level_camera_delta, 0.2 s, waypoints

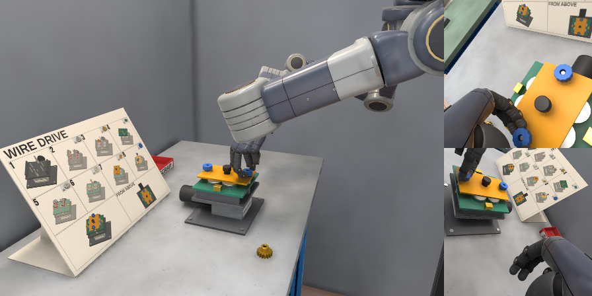R 146 314 1088, 0 100 0, -91 0 -41, 28, tips 15 25 125, 24 68 126, 6 69 126, -10 40 67, -21 39 60. L 67 347 828, 15 97 17, 68 -23 70, 20, tips 13 -30 124, 23 -65 125, 6 -64 125, -10 -43 56, -22 -41 51. Base. Camera 486, 0 33 94, 100 0 0

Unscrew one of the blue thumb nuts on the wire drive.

R500500500500500500499t500500500i500500500m500500500r500500500l500500500 L500501499499483499485t507477492i499508497m500509497r500500500l501501500 B500500500
